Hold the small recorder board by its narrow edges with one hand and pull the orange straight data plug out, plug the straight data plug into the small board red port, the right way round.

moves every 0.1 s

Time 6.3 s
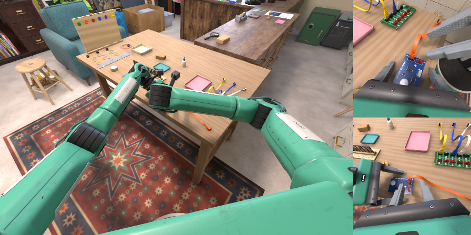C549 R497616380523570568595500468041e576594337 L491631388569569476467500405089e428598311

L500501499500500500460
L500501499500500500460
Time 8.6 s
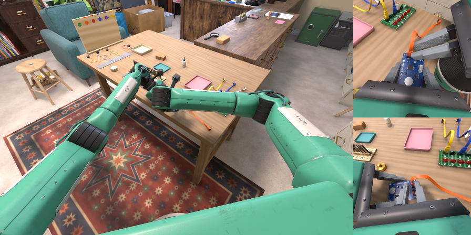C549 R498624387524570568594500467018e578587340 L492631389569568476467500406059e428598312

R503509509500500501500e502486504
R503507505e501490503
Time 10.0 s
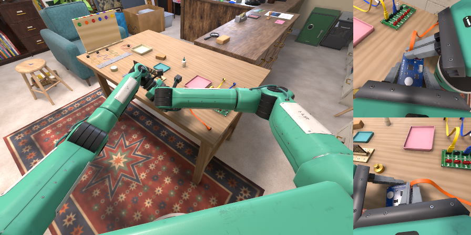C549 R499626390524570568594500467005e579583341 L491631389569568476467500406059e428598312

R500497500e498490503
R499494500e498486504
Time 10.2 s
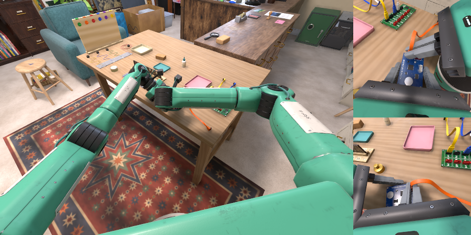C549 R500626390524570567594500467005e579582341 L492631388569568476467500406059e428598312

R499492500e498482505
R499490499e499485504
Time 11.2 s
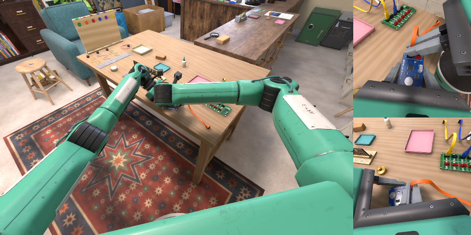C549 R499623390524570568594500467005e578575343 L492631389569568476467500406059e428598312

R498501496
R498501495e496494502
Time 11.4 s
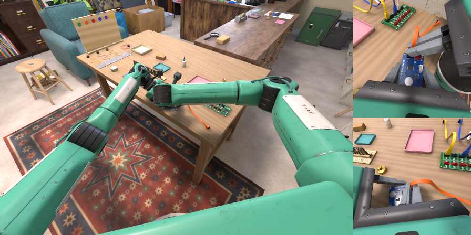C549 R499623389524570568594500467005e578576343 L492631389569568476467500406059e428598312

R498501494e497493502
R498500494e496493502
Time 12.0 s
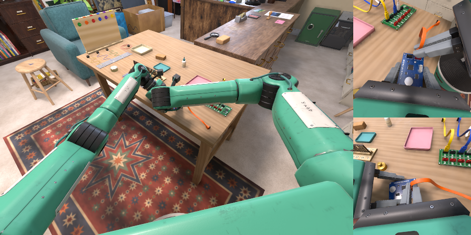C549 R498623385524570568594500467005e577573343 L492631389569568476467500406059e428598312

R499504496e496492502
R499505497e496492502
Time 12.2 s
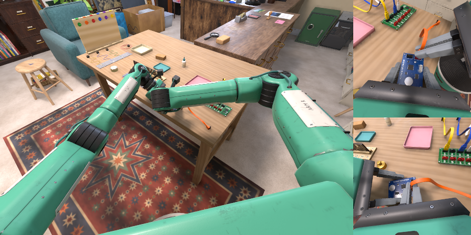C549 R498624385524570568594500467005e576571344 L492631389569568476467500406059e429598312

R499505498e496491502
R500506499e497496501
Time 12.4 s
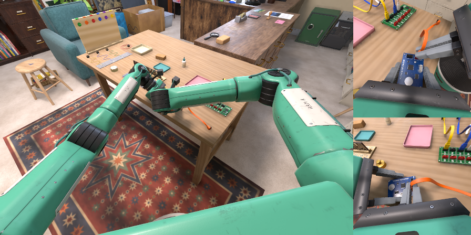C549 R498625384524570568594500466005e576570344 L492631389569568476467500406059e428598312

R500507500e499500500
R500508499e498502500
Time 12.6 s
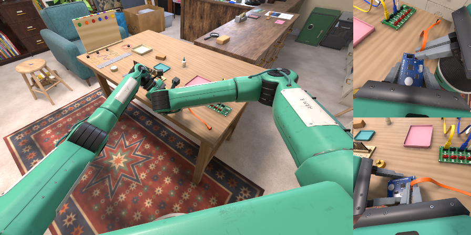C549 R498626385524569568594500467005e576570344 L491631389569568476467500406059e428598312

R500509499
R500511500
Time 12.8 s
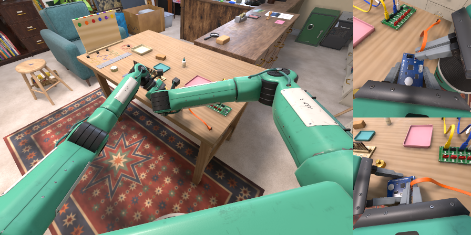C549 R498626385524569568594501467005e575569345 L491631389569568476467500406059e429598312

R500513500
R500514500
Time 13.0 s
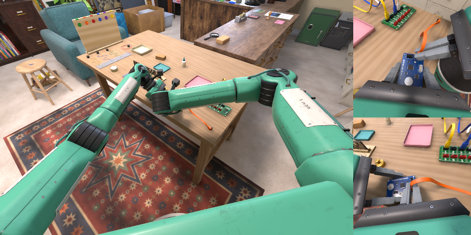C549 R498627385524569568594501467005e575570345 L491631389569568476467500406059e429598313

R500515500
R500501500499500500500 L500501500500500500500
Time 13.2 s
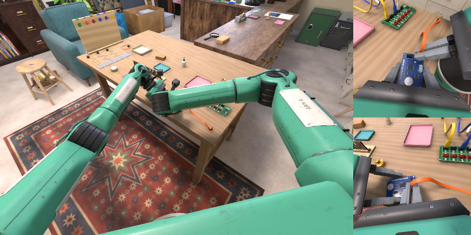C549 R497627385524569569594501467005e575570345 L491631389569568476467501406059e429598313

hold
hold
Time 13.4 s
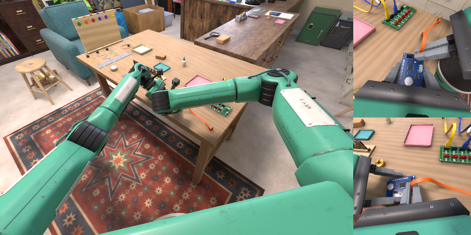C549 R498626385524569568594500467005e576570344 L492631389569568476467500406059e429597312

hold
hold
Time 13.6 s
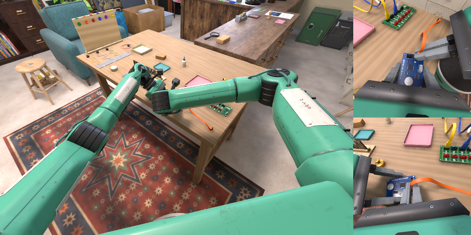C549 R498627384524569568594500467005e576570344 L492631389569568476467500406059e429598312

hold
R500500498499500500500
hold
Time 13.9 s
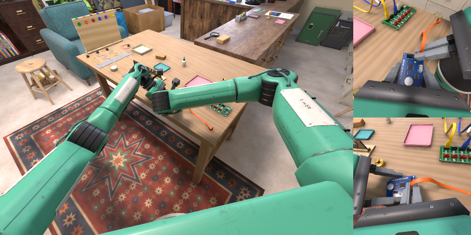C549 R498627384524570568594500467005e576570344 L492631388569568476467500406059e429598312

R499499498
R499499499 L499501499
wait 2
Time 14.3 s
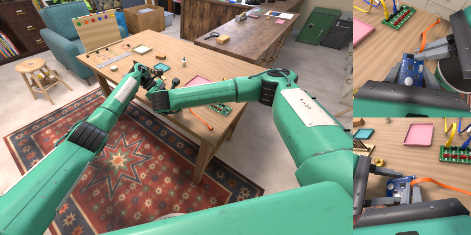C549 R498626384524570567594500467005e576570344 L491631388569568476467500406059e428598312

R500500499500501500513 L500502499500500500521
hold
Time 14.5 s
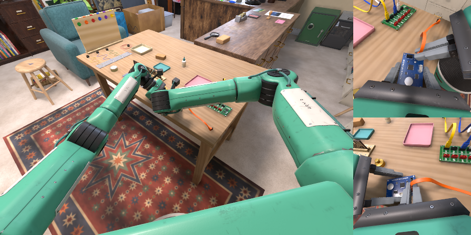C549 R498626384524570567594500467006e576570344 L492631388570568476467500406062e429597312

hold
hold
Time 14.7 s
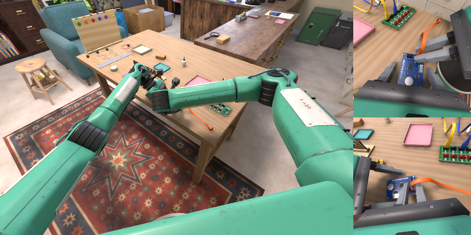C549 R498626384524570567594500466018e575570344 L492631389569568475467500406079e429597312

R499499497 L499500499
R497493491 L492493501
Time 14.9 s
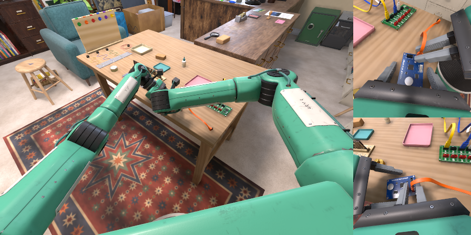C549 R498626384524570567594500466018e575570344 L491631389569568476467500406080e429597312

R495484484e495483503 L485484503
R495473479e495469504 L480472505
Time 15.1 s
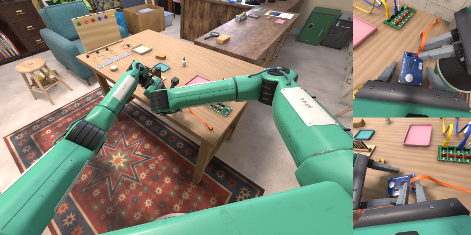C549 R497623381524570567594500466018e575567344 L488628389569568476467500406080e427596312

R497463476e495455504 L479464505
R503459478 L482458505
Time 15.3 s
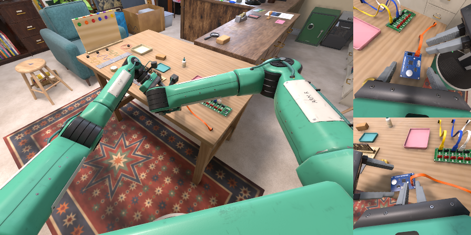C549 R496616376524570567594500466018e574559345 L484621391569568476467500406080e425592313

R509462483500500500500e508470498 L489462502
R508476490 L495475501
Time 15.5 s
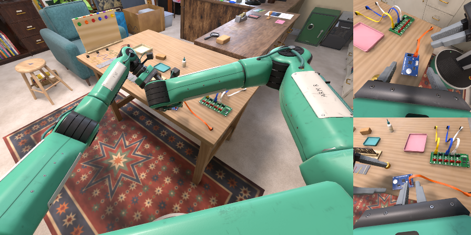C549 R498607373524570568594500467018e576551345 L482611392569568476467500406080e423588315

R504492496 L499492499
hold
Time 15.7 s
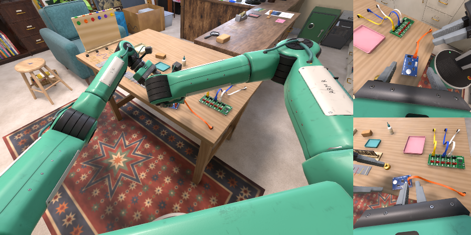C549 R499603372524570568594500467018e576549345 L481608392569568476467500406080e423586315

R500501500
hold
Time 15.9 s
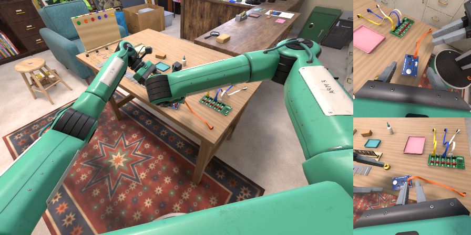C549 R499604372524570567594500466018e577549344 L481608392569568476467500406080e423586315

hold
hold
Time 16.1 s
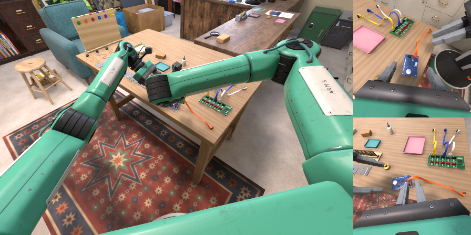C549 R499603372524570567594500466018e576549344 L481608392569568476467500406080e423587315

hold
hold
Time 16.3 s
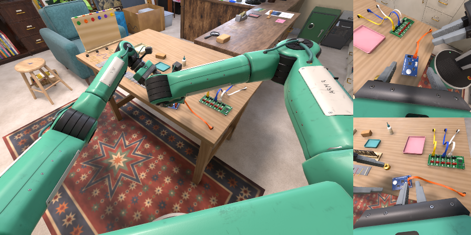C549 R499603372524570567594500466018e576549344 L481608392569568476467500406080e423587315

hold
hold
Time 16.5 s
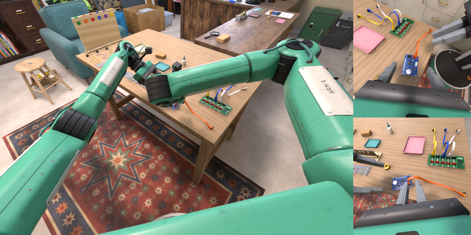C549 R499603372524570567594500466018e576549344 L481608392569568476467500406080e423587315

done
